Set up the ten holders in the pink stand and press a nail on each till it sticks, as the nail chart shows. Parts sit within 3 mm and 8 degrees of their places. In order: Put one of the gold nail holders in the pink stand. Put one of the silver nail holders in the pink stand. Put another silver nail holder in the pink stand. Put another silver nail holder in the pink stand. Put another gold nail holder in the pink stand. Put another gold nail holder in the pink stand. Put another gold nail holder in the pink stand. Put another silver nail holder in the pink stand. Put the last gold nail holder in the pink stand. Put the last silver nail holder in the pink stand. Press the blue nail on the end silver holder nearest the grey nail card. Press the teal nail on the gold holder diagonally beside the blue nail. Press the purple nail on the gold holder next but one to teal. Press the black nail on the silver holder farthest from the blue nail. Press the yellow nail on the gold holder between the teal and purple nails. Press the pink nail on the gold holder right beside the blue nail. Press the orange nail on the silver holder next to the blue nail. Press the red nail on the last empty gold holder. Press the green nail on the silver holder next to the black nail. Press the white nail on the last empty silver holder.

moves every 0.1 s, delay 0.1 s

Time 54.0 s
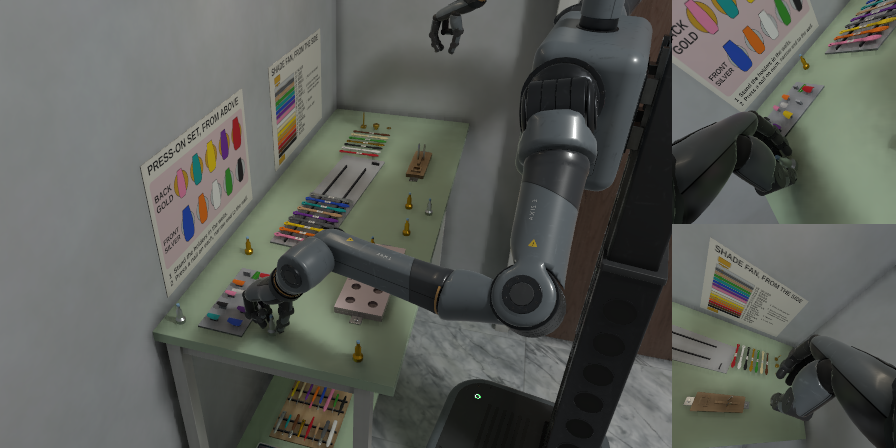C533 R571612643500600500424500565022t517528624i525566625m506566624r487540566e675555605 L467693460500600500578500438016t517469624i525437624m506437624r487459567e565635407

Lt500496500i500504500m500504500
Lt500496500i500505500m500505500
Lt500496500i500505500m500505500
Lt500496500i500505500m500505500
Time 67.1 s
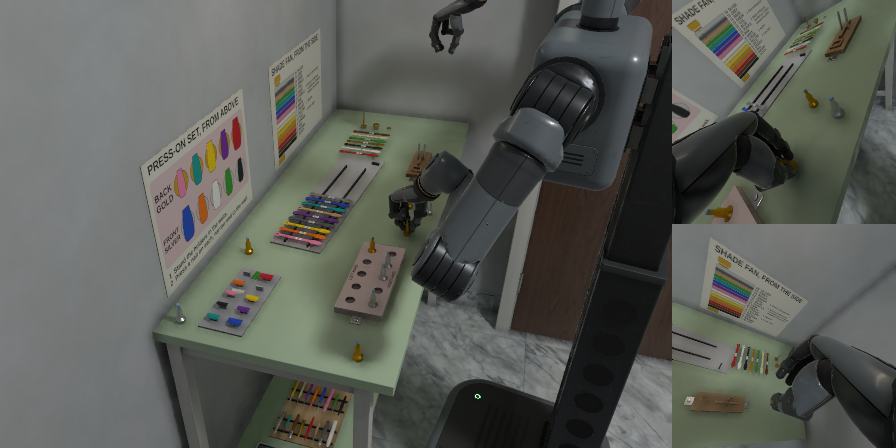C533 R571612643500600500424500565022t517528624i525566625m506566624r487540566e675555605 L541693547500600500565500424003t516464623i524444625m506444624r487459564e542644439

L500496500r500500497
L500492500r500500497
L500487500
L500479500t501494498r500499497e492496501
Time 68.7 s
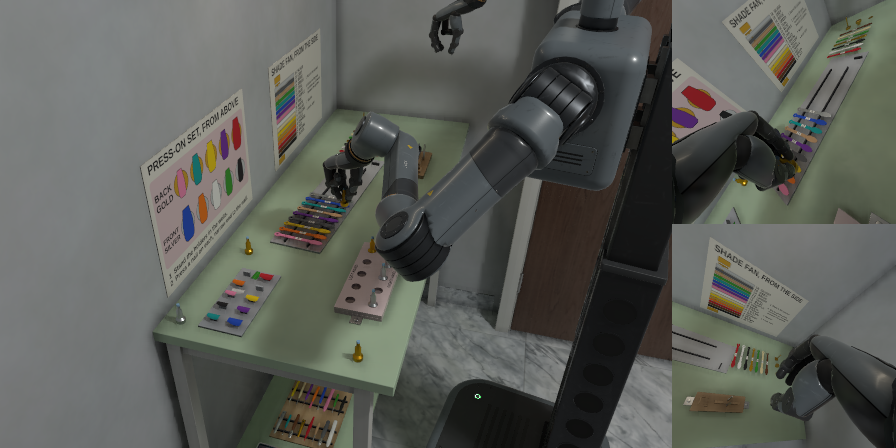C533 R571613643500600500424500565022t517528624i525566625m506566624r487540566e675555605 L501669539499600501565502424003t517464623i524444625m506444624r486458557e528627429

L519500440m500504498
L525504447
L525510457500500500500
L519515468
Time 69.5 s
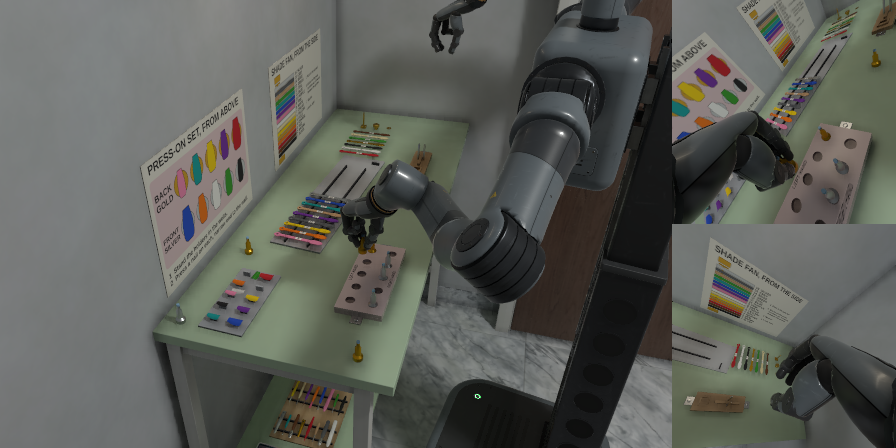C533 R571612643500600500424500565022t517528624i525566625m506566624r487540566e675555605 L512677503497600502565504424003t517464623i524445624m506444624r486458557e549610397

L501521498e505510502
L500515500e502507502
L500507500
hold
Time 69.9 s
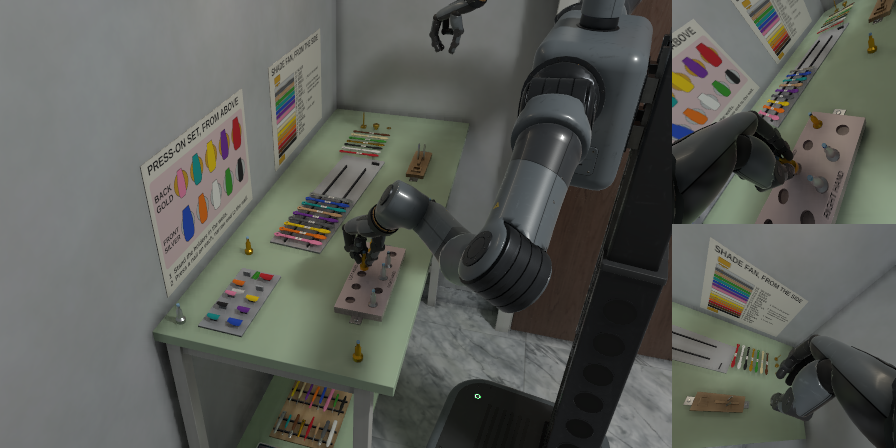C533 R571612643500600500424500566022t517528624i525566625m506566624r487540566e675555605 L513686502498600502565503424003t516464623i524444624m506444625r486458557e552614398

hold
hold
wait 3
L500500501500500502500
L500501502499500503500
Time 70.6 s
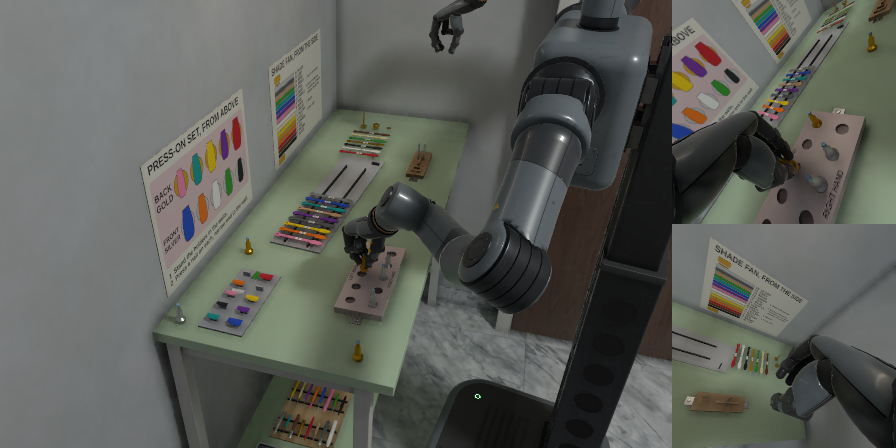C533 R571612643500600500424500565022t517528624i525566625m506566624r487540566e675555605 L513686502497600502565504424003t516464623i524444624m506444625r486458557e552614398

L500504501499500502500
L498506501
L498506501
L498504500
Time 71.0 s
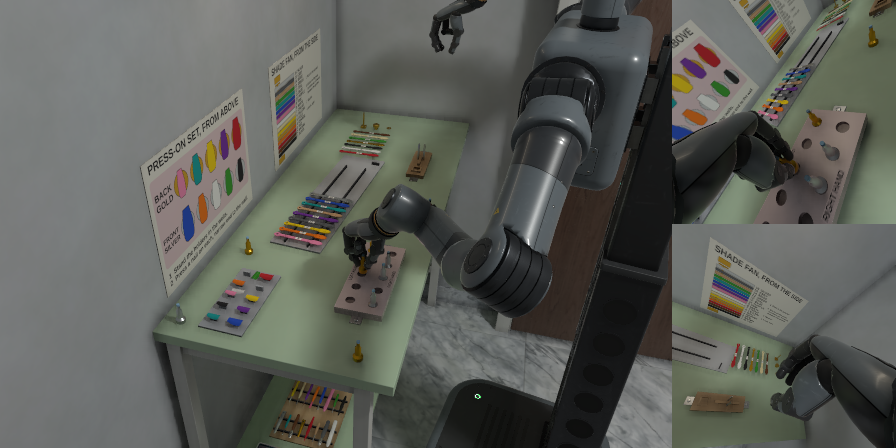C533 R571612643500600500424500565022t517528624i525566625m506566624r487540566e675555605 L512688502494600501564504424003t516464623i524444624m506444625r486458557e553617399

L499503500
L499503500
L499503500
L499503500
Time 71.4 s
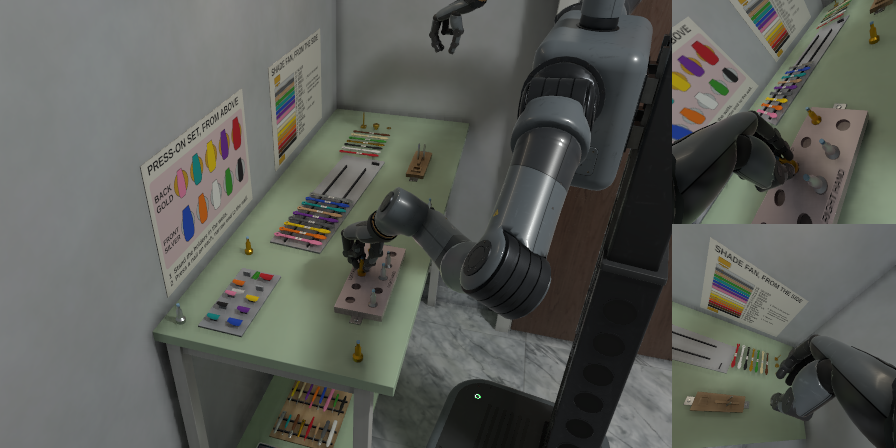C533 R571612643500600500424500565022t517528624i525566625m506566624r487540566e675555605 L512690502495600501564504424003t516464623i524444624m506444625r486458557e553618399

L500504500
L501504500
L501503500
hold
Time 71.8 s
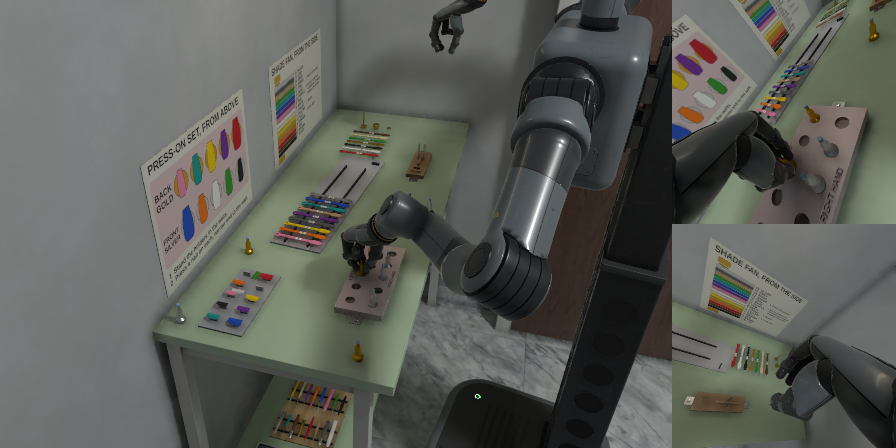C533 R571612643500600500424500565022t517528624i525566625m506566624r487540566e675555605 L512691502494600501564505424003t516464623i524444624m506444625r486458557e553619400

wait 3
Lt500497499i500501500m500502499
Lt499500500i500501500m500501500
Lt500501500i500499500m500499500
Lt500502500i500498500m500498500
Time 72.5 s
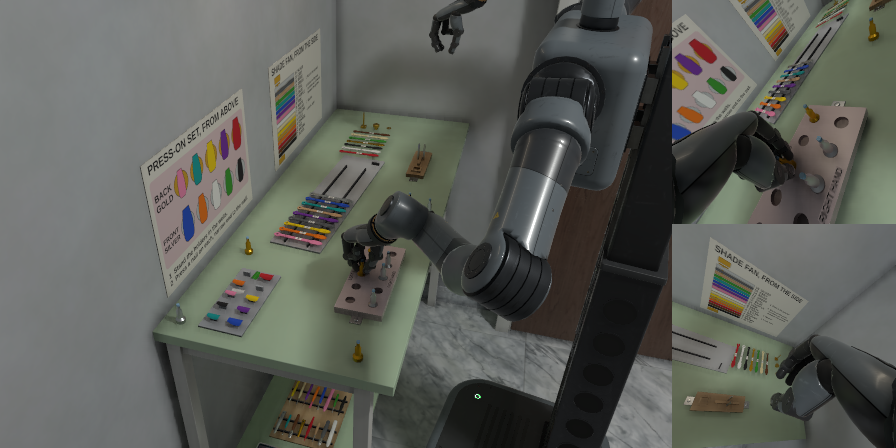C533 R571612643500600500424500565022t517528624i525566625m506566624r487540566e675555605 L512691502494600501564505424004t516464623i524444625m506444625r486458557e553619400

Lt500502500i500497500m500497500
Lt500503500i500497500m500497500
Lt500506500i501492500m500492500r500501504
Lt501505500r500502506
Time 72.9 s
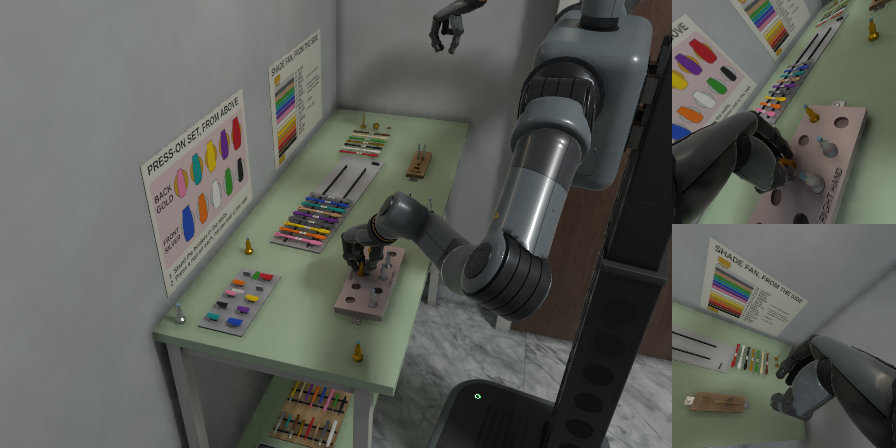C533 R571612643500600500424500565022t517528624i525566625m506566624r487540566e675555605 L512691502495600501564505424010t516467623i525441624m506441625r486458557e553619400

Lr500502507
Lr500501505
L500494500500499500500r500500504
L500484500500498500500
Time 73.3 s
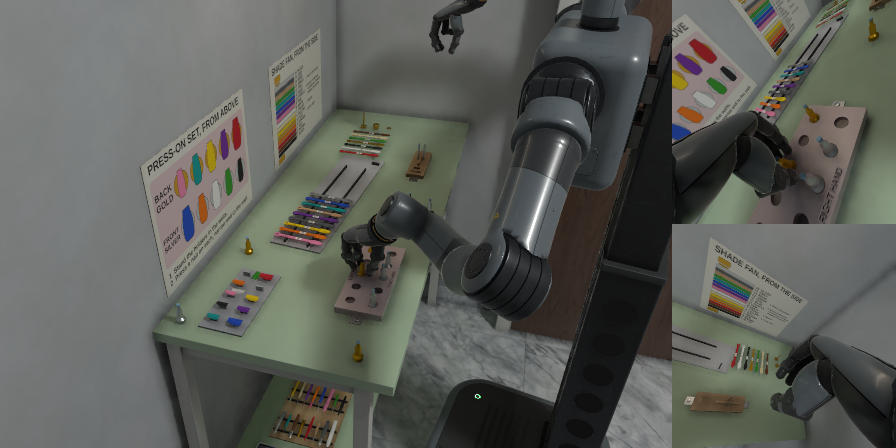C533 R571612643500600500424500565022t517528624i525566625m506566624r487540566e675555605 L512691502495600501564505424021t517472623i525434624m506434625r487460564e553619400

L499476499500497500500
L498472499500496500500
L495471497500496500500
L490472495499496499500
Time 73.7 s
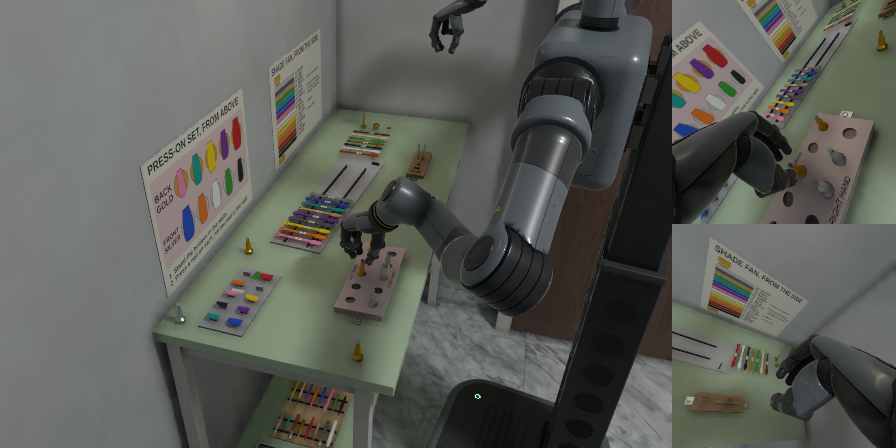C533 R571612643500600500424500565022t517528624i525566625m506566624r487540566e675555605 L511682502494600501568505427021t517472623i525434624m506434625r487460566e552615398

L483476491499496499500e488474495
L476480488500496500500
L466485483500495500500
L455491476500493499500
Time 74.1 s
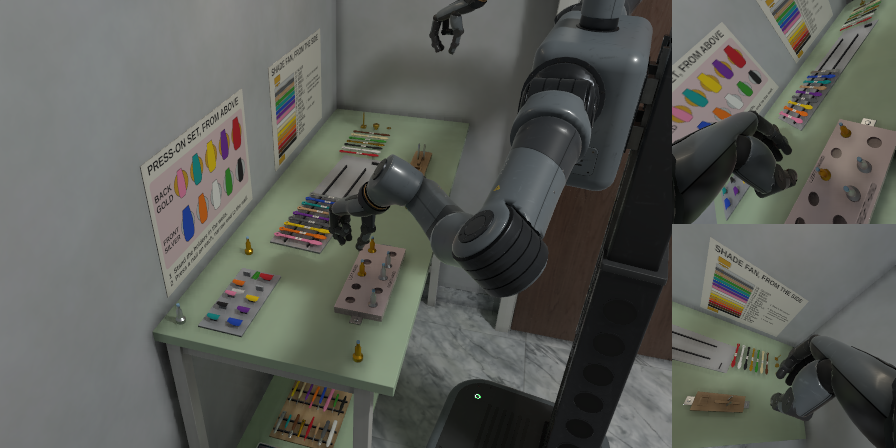C533 R571612643500600500424500565022t517528624i525566625m506566624r487540566e675555605 L504671499495600501572504431021t517472623i525434624m506434625r487460566e548605396

L448496470500492499500
L446499466500492499500
L450500460500492499500
L458500452500492500500
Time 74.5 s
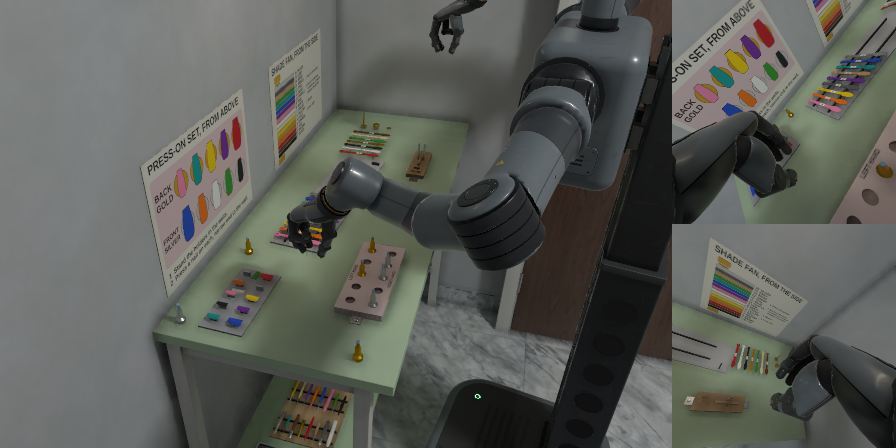C533 R571612643500600500424500565022t517528624i525566625m506566624r487540566e675555605 L483669486497600500580503439021t517472623i525434624m506434625r487460566e545595395

L474499454500493500500e504467497
L494499467499495500500e503465499
L507500478499496500500e503466501
L511500482500497500500e503466504
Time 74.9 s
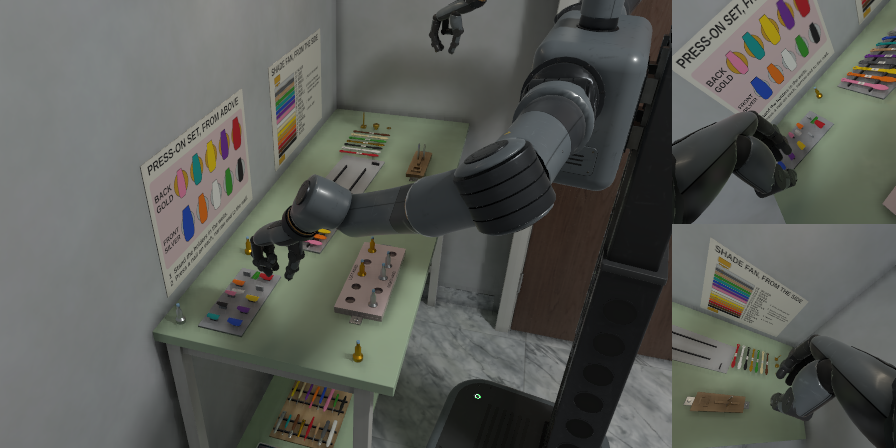C533 R571612643500600500424500565022t517528624i525566625m506566624r487540566e675555605 L471668468498600500585502448021t517472623i525434624m506434625r487460566e546581394

L510500483500497500500e499463509
L509500484500497500500e494460515
L513501484500497499500e495464515
L521502484500497498500
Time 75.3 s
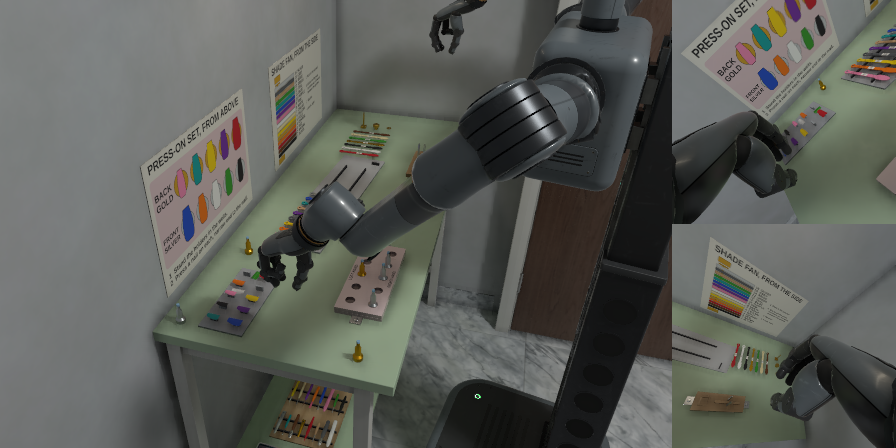C533 R571612643500600500424500565022t517528624i525566625m506566624r487540566e675555605 L475668461497600500587503452021t517472623i525434624m506434625r487460566e546565398

L524499484501497499500
L525499485501496499500
L525500486501496499500
L532502484500496499500
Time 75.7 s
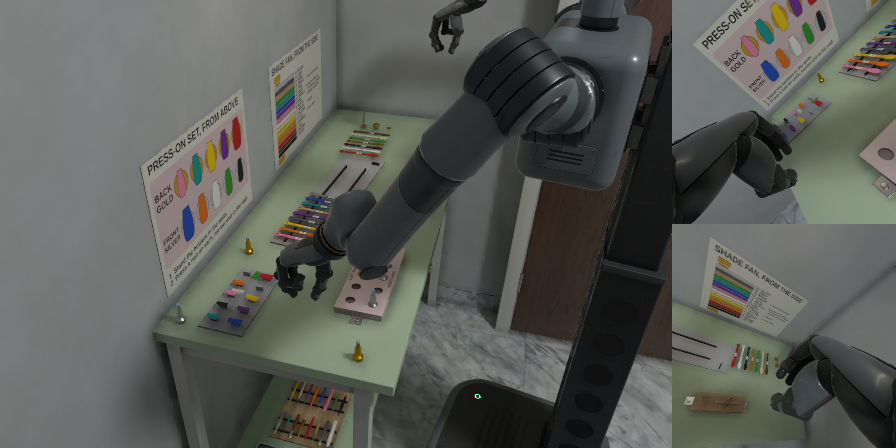C533 R571612643500600500424500565022t517528624i525566625m506566624r487540566e675555605 L485668454498600500590501456021t517472623i525434624m506434625r487460566e548554401

L542504480500494499500
L541508481500495499500
L532512486500497499500
L522517491
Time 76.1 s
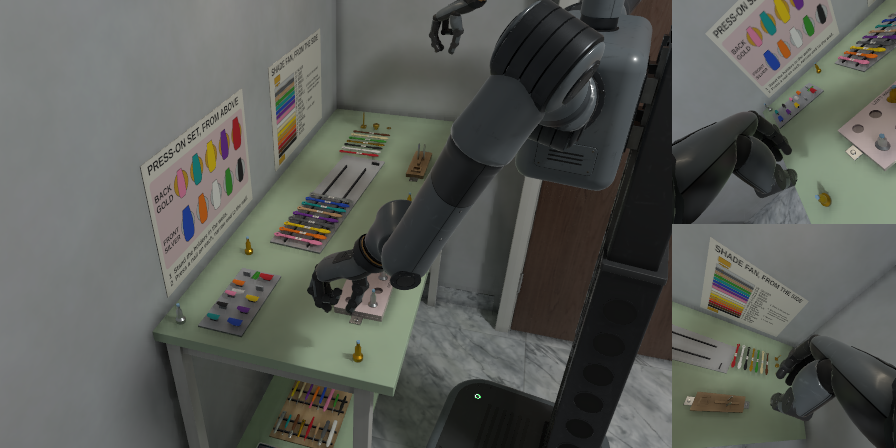C533 R571612643500600500424500565022t517528624i525566625m506566624r487540566e675555605 L501670446499600500593501463021t517472623i525434624m506434625r487460566e554548402

L514521494500499499500
L507522496
L503520498
L501513499
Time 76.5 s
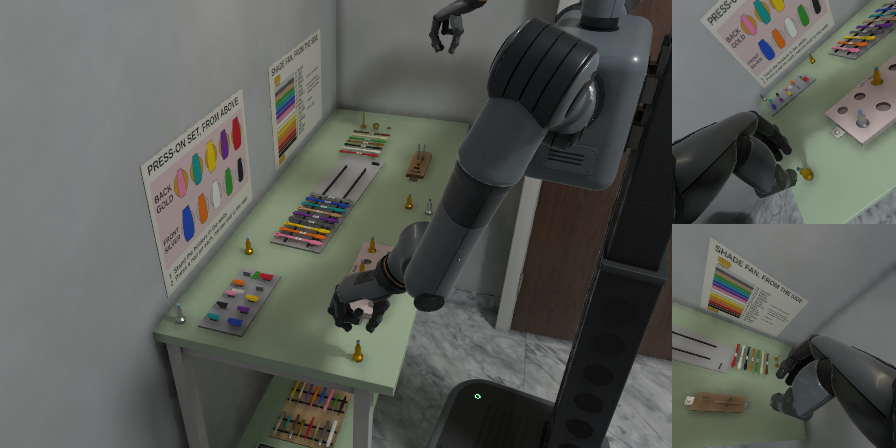C533 R571612643500600500424500565022t517528624i525566625m506566624r487540566e675555605 L508679443500600500593500464021t517472623i525434624m506434625r487460566e552553400

hold
hold
R500500500
hold
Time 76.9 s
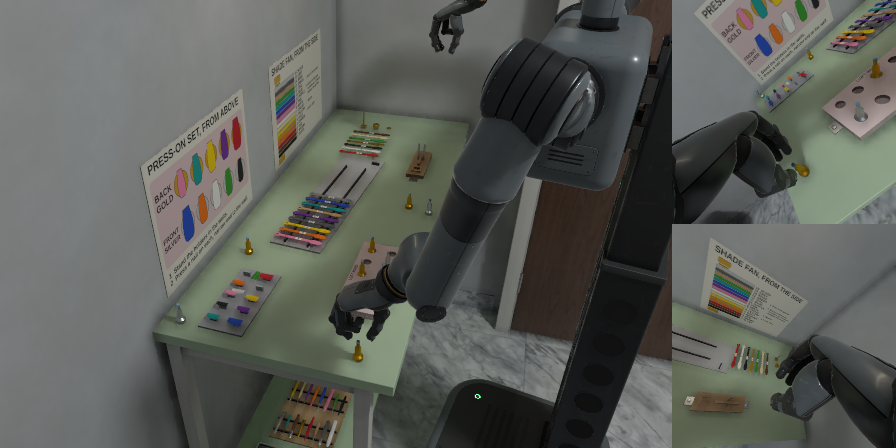C533 R571612643500600500424500565022t517528624i525566625m506566624r487540566e675555605 L508682443500600500593500464021t517472623i525434624m506434625r487460566e551556399

hold
L499508501
L499516501
L499518501
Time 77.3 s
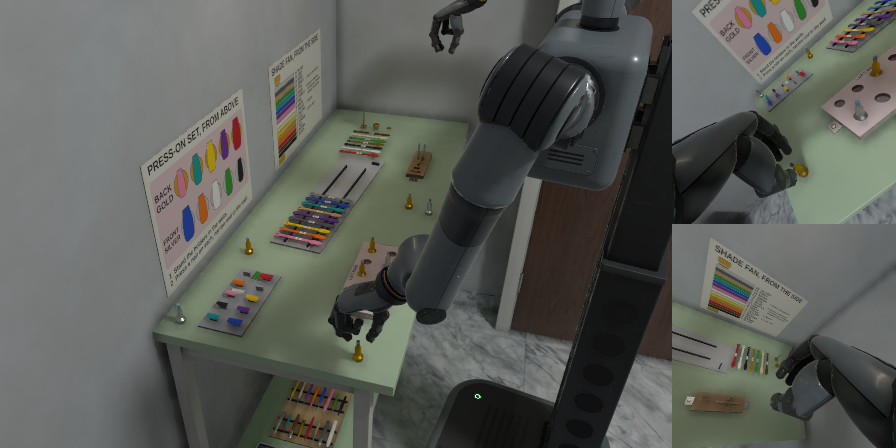C533 R571612643500600500424500565022t517528624i525566625m506566624r487540566e675555605 L508685443500600500593500464021t517472623i525434624m506434625r487460566e550558398

L499518500
L500516500
L501513500
L501507500
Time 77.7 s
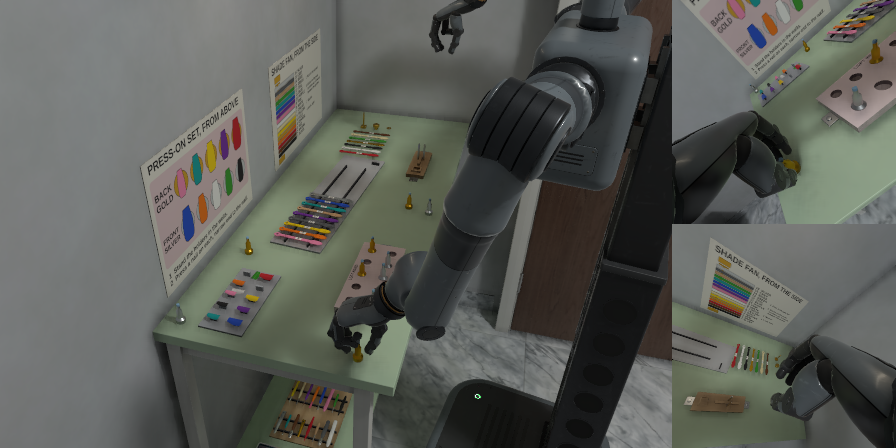C533 R571612643500600500424500565022t517528624i525566625m506566624r487540566e675555605 L507692443500600500593500464021t517472623i525434624m506434625r487460566e548566396

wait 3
L500500500
hold
hold
Lt500496500i500504500m500506499
hold
Li500505500m500505500
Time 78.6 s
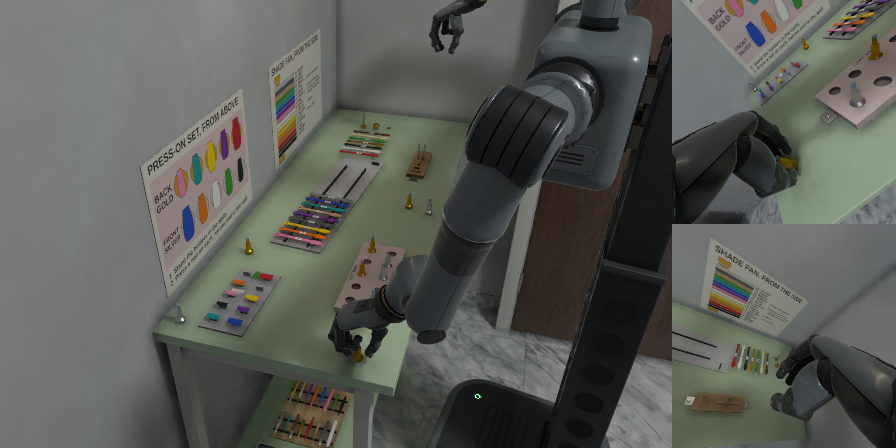C533 R571612643500600500424500565022t517528624i525566625m506566624r487540566e675555605 L508693443500600500593500464020t517471623i525435625m506435625r487460566e547568396

Lt500497500i500505500m500504500
Lt500497500i500505500m500504500
Li500505500m500505500
Lt500497500i500505500m500504500
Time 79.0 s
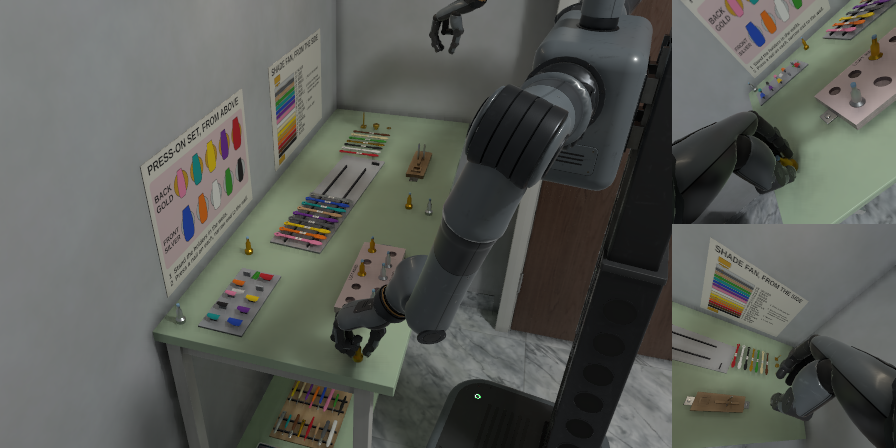C533 R571612643500600500424500565022t517528624i525566625m506566624r487540566e675555605 L508693443500600500593500464009t517467623i525441625m506442624r487460566e547568396

Lt500499500i499505500m500505500
Li500501500m500501500
Lt500495499i500502499m500501499r500500499
L500499500t501491497i500503498m500502498r500500497
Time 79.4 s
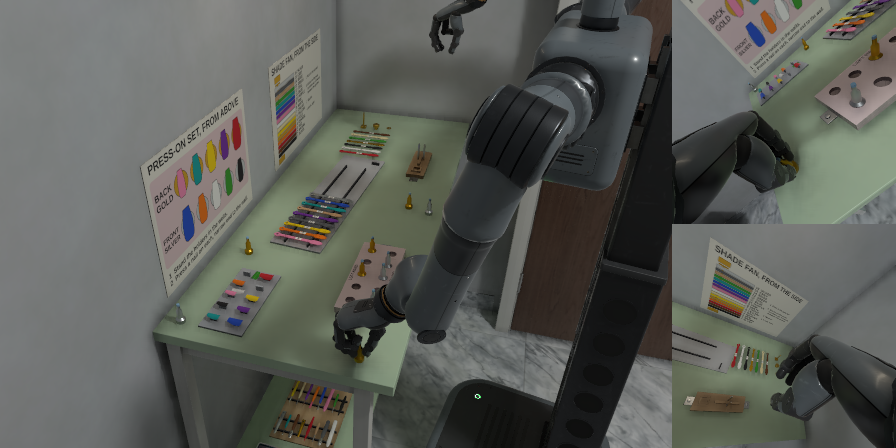C533 R571612643500600500424500565022t517528624i525566625m506566624r487540566e675555605 L507693443500600500593500464005t517467624i524445625m506446625r487460566e547568396

L500497500501501500500t501489497i500505498m500504498
L500493500501502500500t501491497m500504498r500500497
L500489500500504500500t501491498i499506498m500505498r500500497
L500481501500506501500r500500497
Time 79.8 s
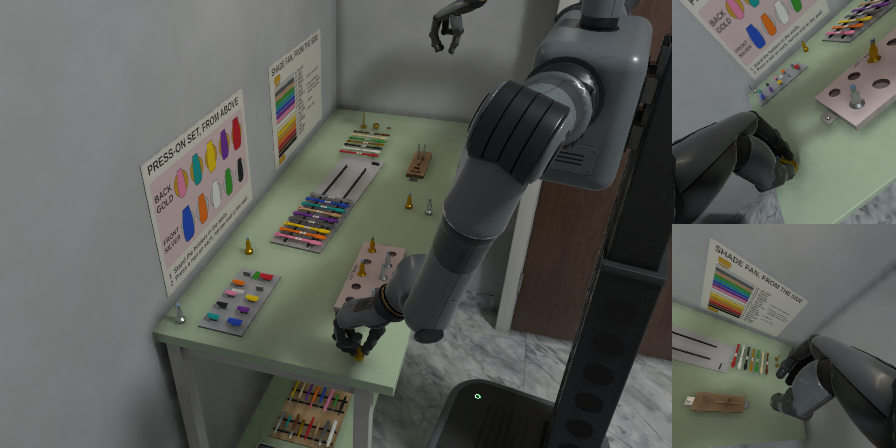C533 R571612643500600500424500565022t517528624i525566625m506566624r487540566e675555605 L508692443500600501593500463003t517464623i524445625m506445624r487460563e548566396

L499472501500508501500r500500497
L500471502500508500500
L500478504500506500500t501491497r500499497
L500484506500505500500
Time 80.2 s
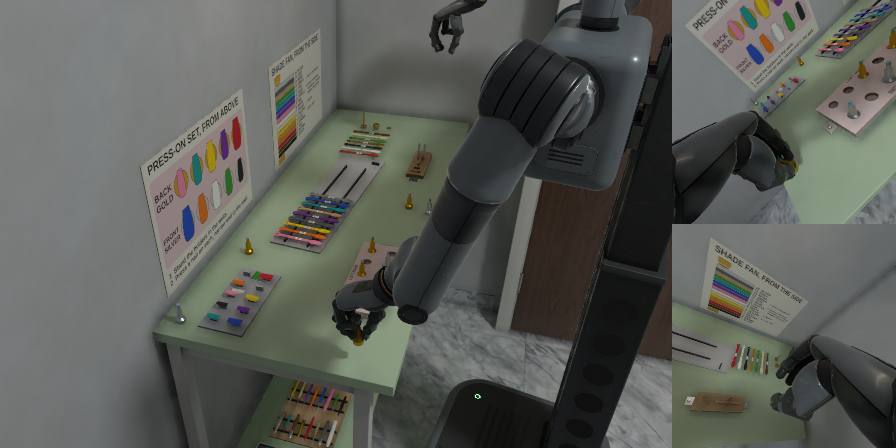C533 R571612643500600500424500565022t517528624i525566625m506566624r487540566e675555605 L508681443498600500588501453003t517464623i524445625m506445624r487459560e551555399

L499486506500505500500e509490502
L499486508500505500500r500499499e515495496
L499483519501507500500e514498496
L499481533501511501500
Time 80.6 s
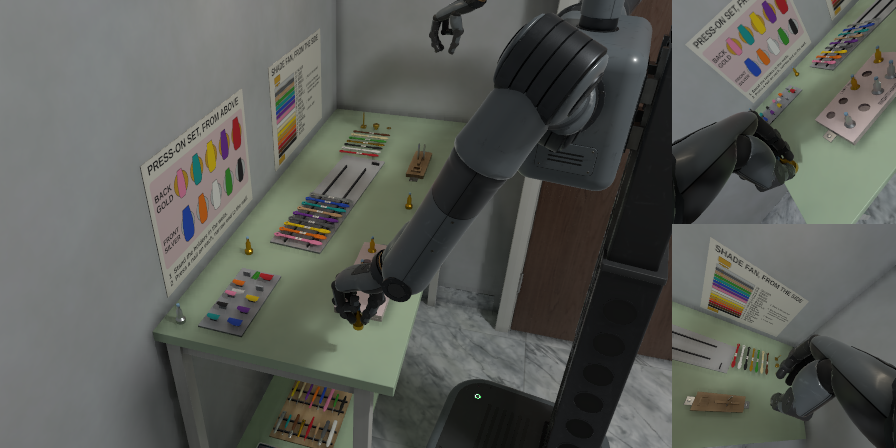C533 R571612643500600500424500565022t517528624i525566625m506566624r487540566e675555605 L507674446498600500585502447003t517464623i524445625m506445624r487458557e555551400

L498487545500514501500
L497496554501515501500
L497506550501514501500
L498513540501511501500
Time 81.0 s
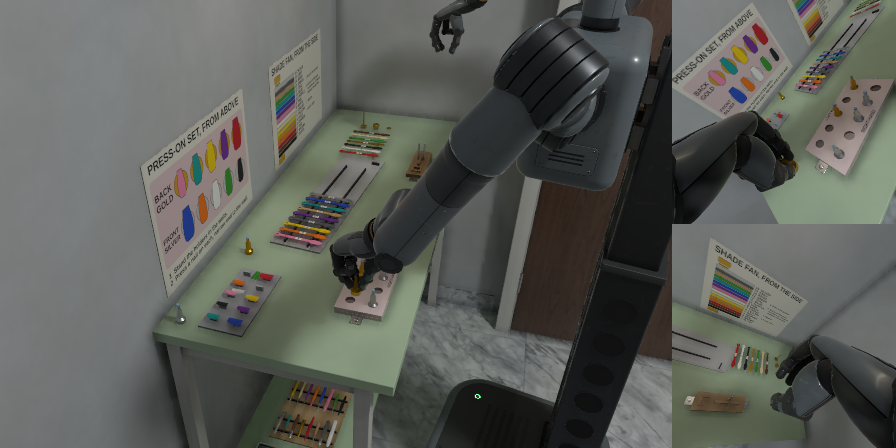C533 R571612643500600500424500566022t517528624i525566625m506566624r487540566e675555605 L507669465497600502573503431003t517464623i524445625m506445624r486458557e552553399

L499517528501506501500
L499519518
L500522511
L500523507
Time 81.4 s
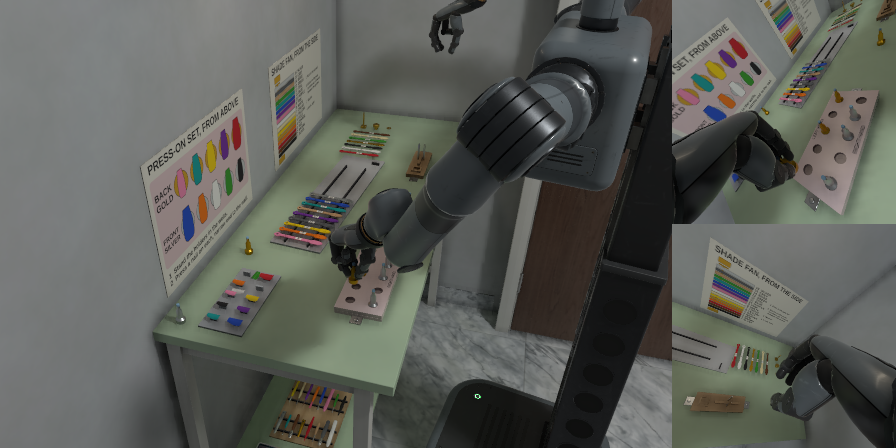C533 R571612643500600500424500565022t517528624i525566625m506566624r487540566e675555605 L506676478497600503565504424003t517464623i524445625m506445624r486458557e545569397

L500522504
L500518502500500500500
L500511500
hold
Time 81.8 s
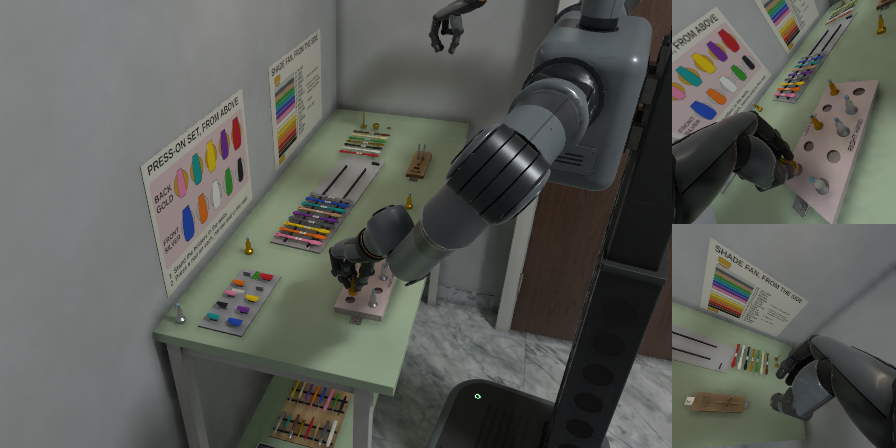C533 R571612643500600500424500565022t517528624i525566625m506566624r487540566e675555605 L506685480497600503565504424003t517464623i524445625m506445624r486458557e544580396

hold
hold
hold
hold
hold
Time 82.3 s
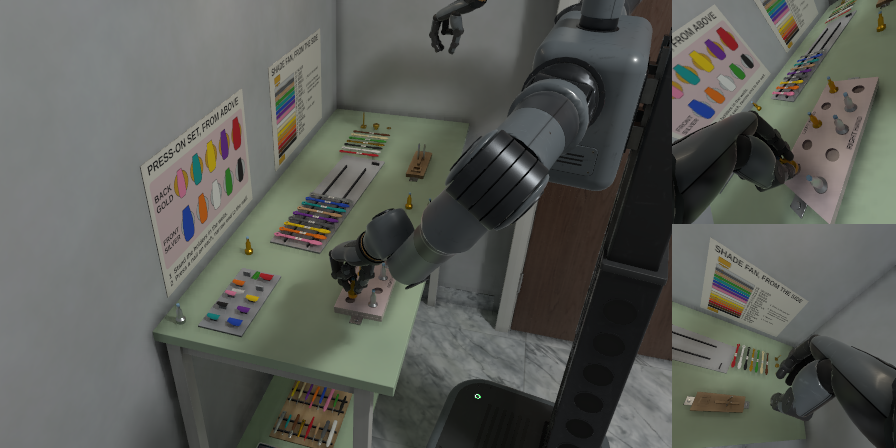C533 R571612643500600500424500565022t517528624i525566625m506566624r487540566e675555605 L506686480497600503565504424003t517464623i524445625m506445624r486458557e544581396

L500501501
L499502501
L498504501
L498506501
L498506501
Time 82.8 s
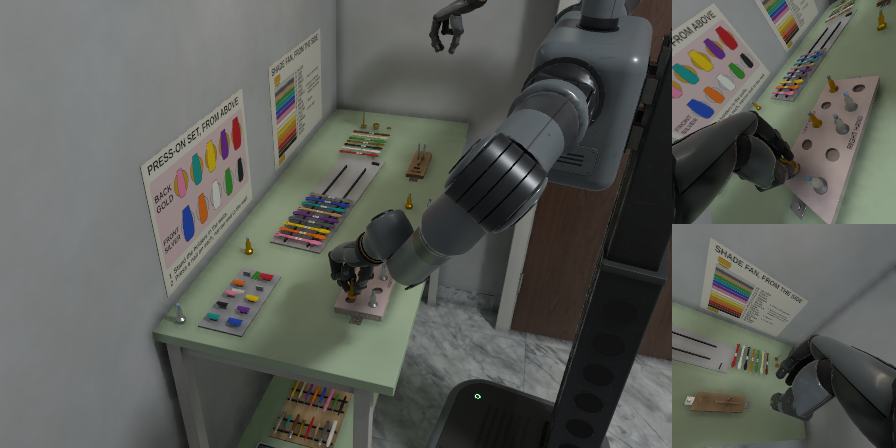C533 R571612643500600500424500565022t517528624i525566625m506566624r487540566e675555605 L506687480497600503565504424003t517464623i524445625m506445624r486458557e543583396

L498504500
L498503500
L499503501
L499502500
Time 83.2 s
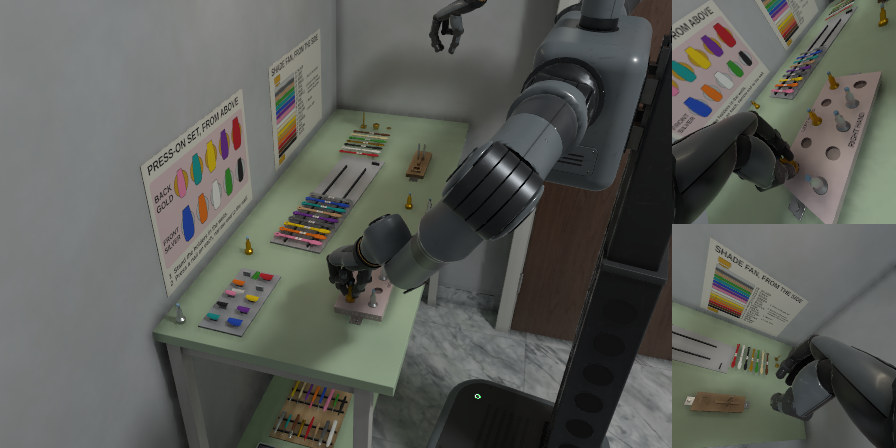C533 R571612643500600500424500565022t517528624i525566625m506566624r487540566e675555605 L505689480497600503565504424003t517464623i524445625m506445624r486458557e543585396

L499503500
L500504500
L501505500
hold
